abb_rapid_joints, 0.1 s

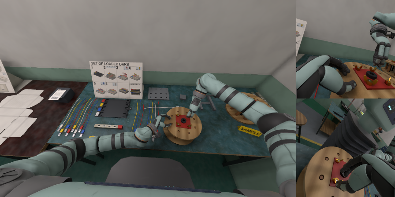R joints 50 50 -50 83 147 -124 -64, 401 -232 153, 0 0 -100, -83 56 0, 20, tips 13 23 105, 20 56 105, 5 56 105. L joints 27 23 -71 102 -26 -40 147, 363 -109 117, 13 -89 -44, -98 -6 -18, 23, tips 16 -25 103, 20 -60 105, 8 -61 105. Torso joints 385. Base. Head 3 49. Camera 76 5 663, 65 3 -76, 5 -100 0
T_ROB_R: MoveAbsJ [49.6,49.9,-50.0,82.7,146.8,-124.3,-63.9], vmax, fine, tool0;
T_ROB_R: g_MoveTo 20.0;
T_ROB_R: Set_thumb [12.8,23.2,104.6];
T_ROB_R: Set_index [19.7,55.7,105.3];
T_ROB_R: Set_middle [5.1,56.0,105.1];
T_ROB_L: MoveAbsJ [27.1,22.9,-70.7,102.2,-25.5,-39.7,147.5], vmax, fine, tool0;
T_ROB_L: g_MoveTo 23.1;
T_ROB_L: Set_thumb [16.3,-24.6,103.4];
T_ROB_L: Set_index [19.7,-59.8,105.2];
T_ROB_L: Set_middle [8.3,-60.8,104.5];
Set_torso [384.8];
Set_base [0.0,0.0,0.0];
Set_head [3.0,48.6];

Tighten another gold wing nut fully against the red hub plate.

T_ROB_R: MoveAbsJ [49.7,49.3,-50.3,81.8,146.6,-125.0,-64.8], vmax, fine, tool0;
T_ROB_R: g_MoveTo 20.6;
T_ROB_R: Set_thumb [12.9,22.5,104.1];
T_ROB_R: Set_index [19.7,56.3,105.3];
T_ROB_R: Set_middle [5.0,56.1,105.1];
T_ROB_L: MoveAbsJ [27.3,22.5,-71.0,101.1,-24.9,-39.6,147.5], vmax, fine, tool0;
T_ROB_L: g_MoveTo 28.1;
T_ROB_L: Set_thumb [13.0,-19.8,104.5];
T_ROB_L: Set_index [19.6,-60.1,105.2];
T_ROB_L: Set_middle [5.8,-59.7,104.7];
Set_base [0.0,-0.1,0.0];
